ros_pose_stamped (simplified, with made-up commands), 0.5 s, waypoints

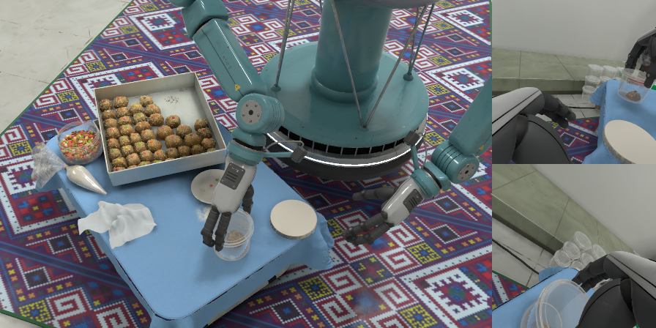R 556 -133 93, 2 -1 -100, 95 -31 2, 83, tips 15 -2 124, 21 96 126, 4 96 125. L 423 87 45, -3 -78 -62, -100 3 0, 90, tips 15 6 124, 21 -99 125, 4 -99 125. Camera 1102 39 851, -67 -18 -72, -28 96 2
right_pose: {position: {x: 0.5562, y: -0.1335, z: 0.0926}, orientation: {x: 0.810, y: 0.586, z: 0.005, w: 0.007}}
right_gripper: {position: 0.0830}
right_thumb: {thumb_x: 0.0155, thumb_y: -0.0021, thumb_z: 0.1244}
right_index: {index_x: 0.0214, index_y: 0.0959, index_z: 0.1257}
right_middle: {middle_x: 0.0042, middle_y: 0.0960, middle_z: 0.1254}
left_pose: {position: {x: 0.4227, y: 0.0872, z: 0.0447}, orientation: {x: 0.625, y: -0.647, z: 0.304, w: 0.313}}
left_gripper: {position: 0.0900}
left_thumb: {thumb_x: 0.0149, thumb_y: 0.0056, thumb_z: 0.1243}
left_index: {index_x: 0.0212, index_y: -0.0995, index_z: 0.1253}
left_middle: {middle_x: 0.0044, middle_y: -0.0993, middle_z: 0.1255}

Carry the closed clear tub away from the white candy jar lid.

right_pose: {position: {x: 0.5846, y: -0.1616, z: 0.0860}, orientation: {x: 0.810, y: 0.586, z: 0.005, w: 0.007}}
right_gripper: {position: 0.0684}
right_thumb: {thumb_x: 0.0153, thumb_y: 0.0049, thumb_z: 0.1253}
right_index: {index_x: 0.0211, index_y: 0.0915, index_z: 0.1264}
right_middle: {middle_x: 0.0042, middle_y: 0.0935, middle_z: 0.1254}
left_pose: {position: {x: 0.4227, y: 0.0873, z: 0.0447}, orientation: {x: 0.625, y: -0.647, z: 0.304, w: 0.313}}
left_gripper: {position: 0.0897}
left_thumb: {thumb_x: 0.0150, thumb_y: 0.0055, thumb_z: 0.1243}
left_index: {index_x: 0.0211, index_y: -0.0993, index_z: 0.1254}
left_middle: {middle_x: 0.0045, middle_y: -0.0996, middle_z: 0.1255}
